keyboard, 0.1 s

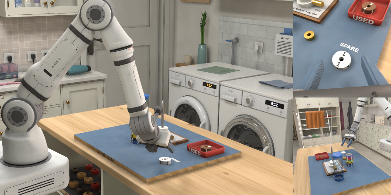R 60 592 1573, 32 64 70, 91 1 -42, 64. Camera 683, 0 25 97, 100 -1 0

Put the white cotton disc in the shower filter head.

> d2 f10 w7
